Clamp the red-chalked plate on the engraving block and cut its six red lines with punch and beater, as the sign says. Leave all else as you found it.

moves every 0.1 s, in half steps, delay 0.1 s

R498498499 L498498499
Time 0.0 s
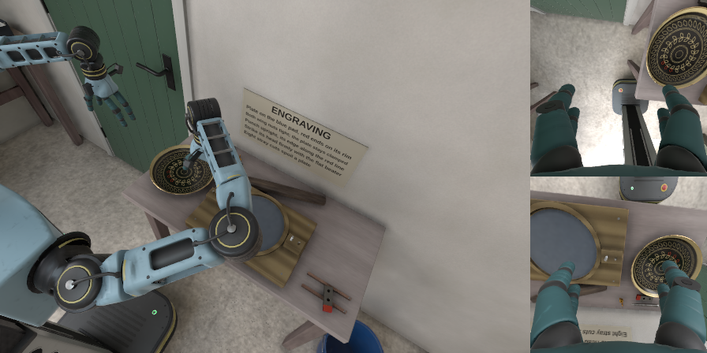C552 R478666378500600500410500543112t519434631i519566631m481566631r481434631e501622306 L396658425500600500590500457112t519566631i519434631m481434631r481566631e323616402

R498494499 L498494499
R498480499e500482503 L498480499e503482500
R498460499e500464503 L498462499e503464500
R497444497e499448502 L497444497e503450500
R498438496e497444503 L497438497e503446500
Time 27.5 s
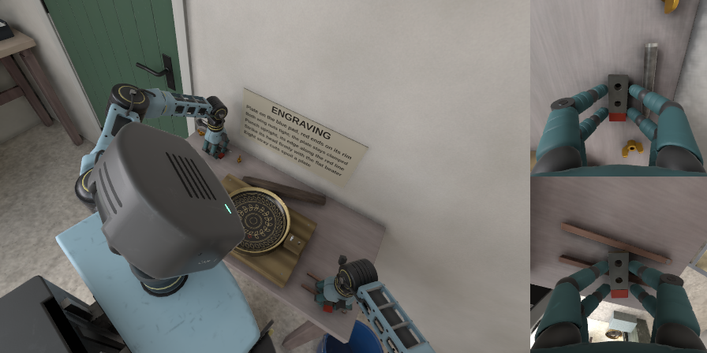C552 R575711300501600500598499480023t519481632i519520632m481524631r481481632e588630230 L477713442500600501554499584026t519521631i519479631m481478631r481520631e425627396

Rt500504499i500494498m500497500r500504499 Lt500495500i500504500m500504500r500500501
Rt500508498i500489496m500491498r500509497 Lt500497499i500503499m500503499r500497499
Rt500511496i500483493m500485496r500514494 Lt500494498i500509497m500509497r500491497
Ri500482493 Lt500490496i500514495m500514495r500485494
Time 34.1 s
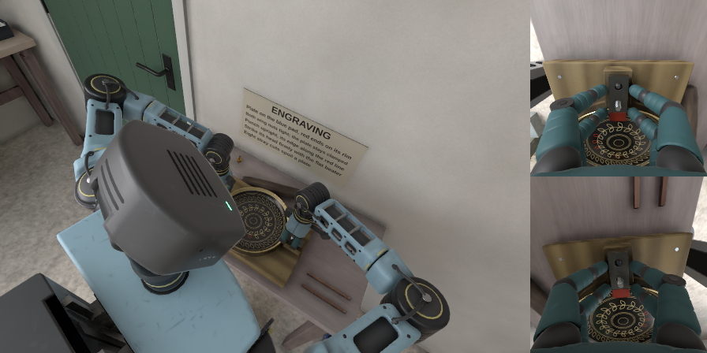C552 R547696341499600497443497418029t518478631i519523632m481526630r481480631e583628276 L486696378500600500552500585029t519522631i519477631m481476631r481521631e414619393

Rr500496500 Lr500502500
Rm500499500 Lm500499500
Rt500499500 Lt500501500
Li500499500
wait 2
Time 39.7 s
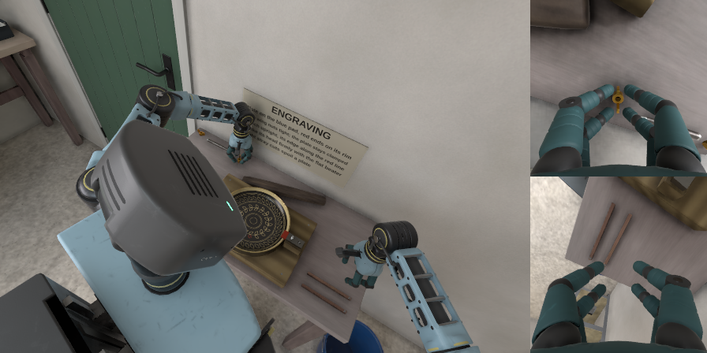C552 R585682312500600500504500600037t518473631i519527631m481526631r481474631e589624235 L501711434500600500401500512012t519515631i519486631m481486631r481514631e441626396

Lt500495500i500505500m500505500r500495500
L498498499
Lt500495500i500505500m500505500r500495500
Lt500495500i500505500m500505500r500494500
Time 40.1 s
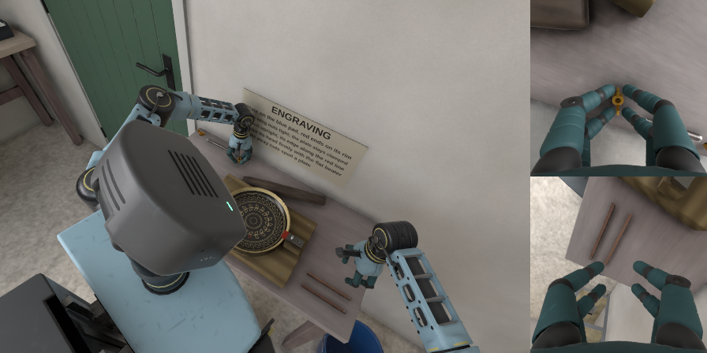C552 R585682312500600500504500600037t518473631i519527631m481526631r481474631e589624235 L501712434500600500401500512006t519511631i519489631m481488631r481511631e441626396

Lt500495500i500505500m500505500r500495500
Lt500499500i500501500m500501500r500499500
Lt500494497i500511495m500510495r500490495
Lt500488493i500520489m500519489r500481489
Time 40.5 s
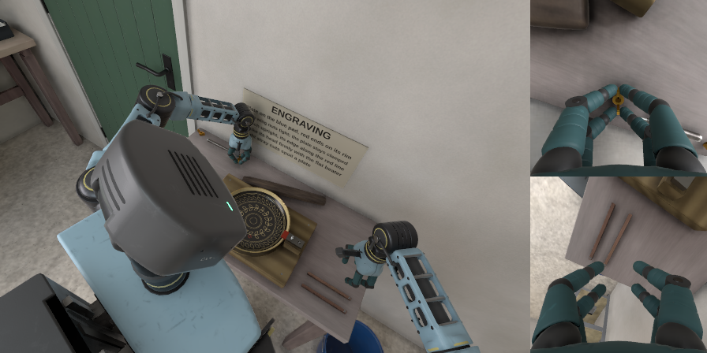C552 R585682312500600500504500600037t518473631i519527631m481526631r481474631e589624235 L501711434500600500401500512001t519508632i519491632m481491631r481508632e441626396

Lt500484490i500526484m500525485r500475484
Lt500485491r500476485
Lt500485492m500523486
Li500524486r500477486
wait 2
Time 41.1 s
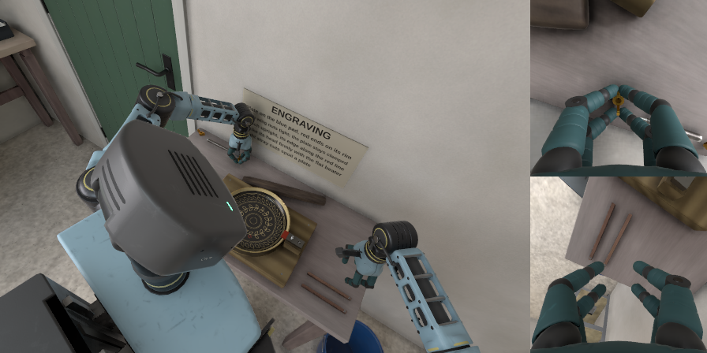C552 R585682312500600500504500600037t518473631i519527631m481527631r481474631e589624235 L501712434500600500401500512000t519507630i519493631m481492630r481507631e441626396

L498484499
L498466499
L498442499500508500500
L500422497500522500500
L501402493500554500500
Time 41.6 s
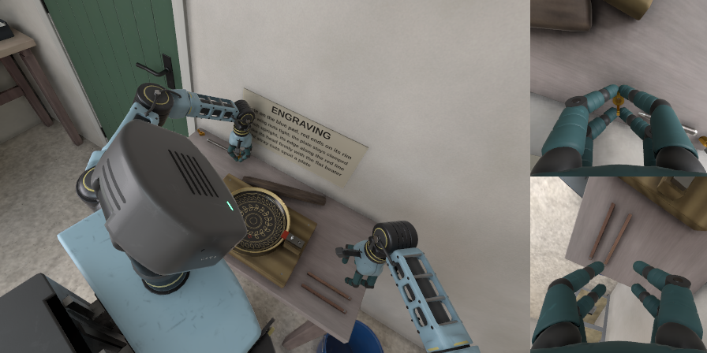C552 R585682312500600500504500600037t518473631i519527631m481526631r481474631e589624235 L501707434500600500401500513000t519507630i519493631m481492630r481507631e440624396

L503390487500586500500
L510390472499608502500
L517400457499620502500e494462495
Re500494503 L527422435499624502500e499466494
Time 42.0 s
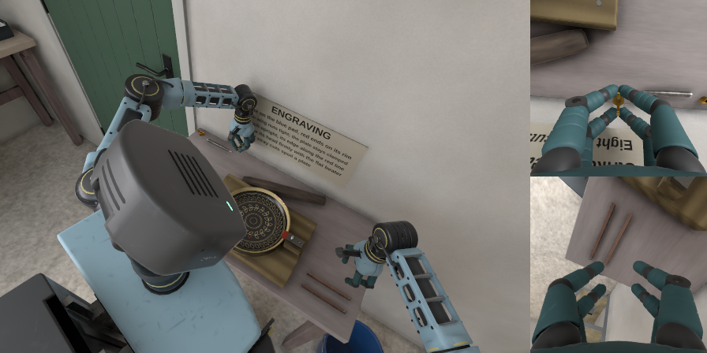C552 R585682312500600500504500600037t518473631i519527631m481526631r481474631e589624235 L502690432501600500414500551000t519507630i519493631m481492630r481507631e436618396

L535442415500626500500
L543464396500624500500
L548480380500624500500
L553490371500624500500
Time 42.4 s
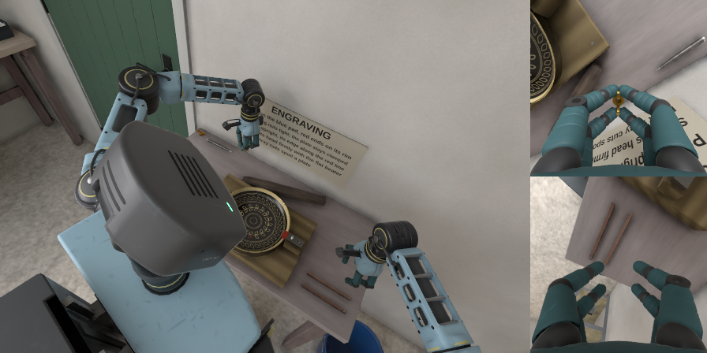C552 R585682312500600500504500600037t518473631i519527631m481526631r481474631e589624235 L508679420500600500469500595000t519507630i519493631m481492630r481507631e435613395

L555496365499624502500
L556498363499624502500e556494494
L558500362499626502500e564492490
L558500362498626499500t500486493e573492487
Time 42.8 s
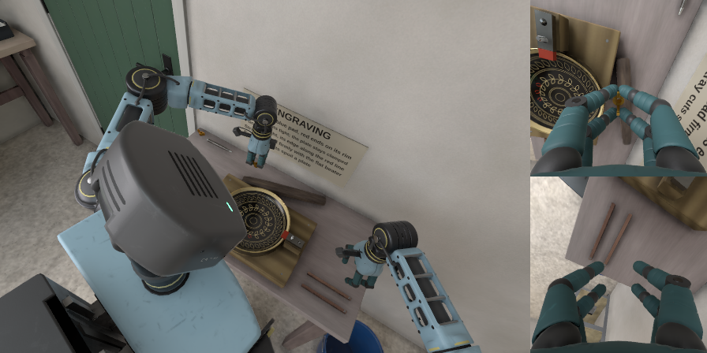C552 R585682312500600500504500600037t518473631i519527631m481526631r481474631e589624235 L517678398500600501539499592000t519507630i519493631m481492630r481507631e441612395

L558500362498626499500
L558500362498624499500
L556500363498624499500
L556498363498624499500
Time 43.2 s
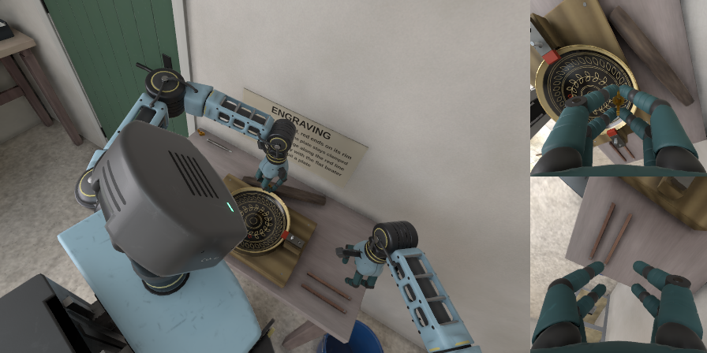C552 R585682312500600500504500600037t518473631i519527631m481526631r481474631e589623235 L528678376500600501591500542000t519507630i519493631m481492630r481507631e454611393

L556498363497624500500
L554500366498622499500
L549500375498614499500
L540500399498592499500
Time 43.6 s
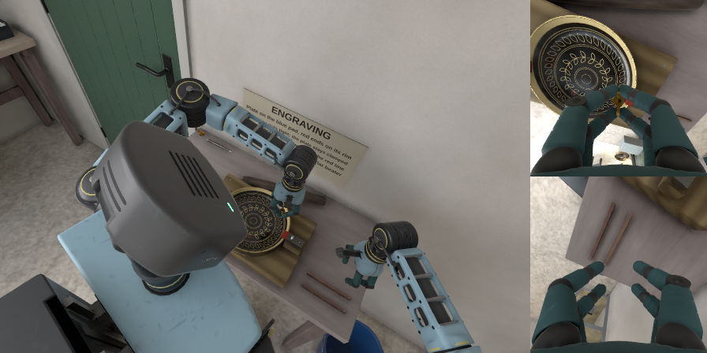C552 R585682312500600500504500600037t518473631i519527631m481527631r481474631e589623235 L538678353500600500596501473000t519507630i519493631m481493630r481507631e470612386

L529498429498566499500
L515498459498538499500
hold
hold
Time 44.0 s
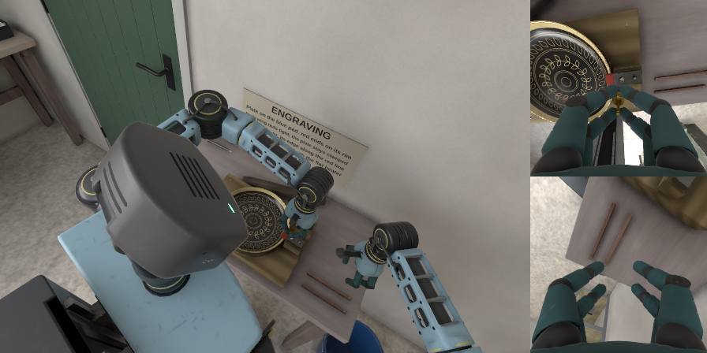C552 R585682312499600500504500600037t518473631i519527631m481526631r481474631e589623235 L544678339500600500575500434000t519507630i519493631m481493630r481507631e479614380

hold
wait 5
L496500502
hold
L496500502
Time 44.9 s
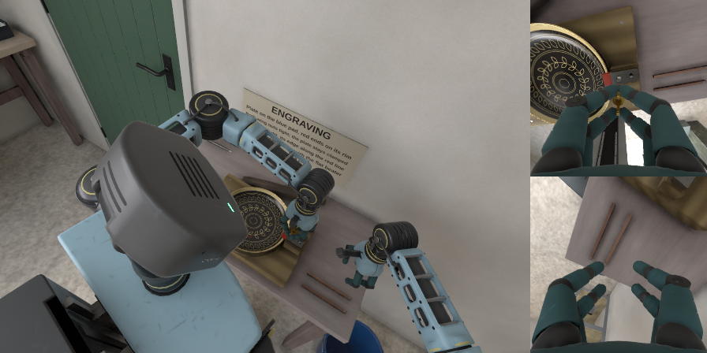C552 R585682312499600500504500600037t518473631i519527631m481526631r481474631e589624235 L544678339500600500573500432000t519507630i519493631m481493630r481507631e480614380

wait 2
L502510504500498500500
L507522508502496501500
L511534512500494503500
L511538512500492503500
